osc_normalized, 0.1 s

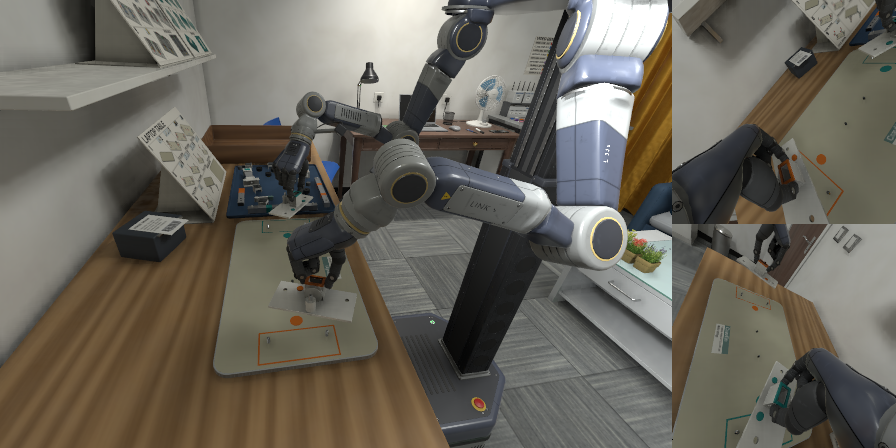R 529 -88 939, 0 -1 -100, 54 84 -1, 16, tips 15 24 124, 15 65 125, 6 45 63, -10 42 56, -22 42 51. L 520 280 956, 0 0 -100, -94 34 0, 17, tips 15 -23 124, 16 -64 125, 6 -46 62, -10 -43 56, -22 -42 51. Base. Camera 571 673 1298, -18 -84 -51, -98 17 5

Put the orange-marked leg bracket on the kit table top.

[0.003, -0.005, -0.002, 0.000, 0.000, 0.000, 0.98, 0.000, 0.000, 0.000, 0.000, 0.000, 0.000, 0.000, 0.000, 0.000, 0.000, 0.000, 0.000, 0.000, 0.000, 0.000, 0.003, -0.005, 0.000, 0.000, 0.000, 0.000, 0.96, 0.007, -0.001, -0.001, 0.000, 0.000, 0.000, 0.000, 0.000, 0.000, 0.000, 0.000, 0.000, 0.000, 0.000, 0.000, 0.001, -0.003, 0.000]
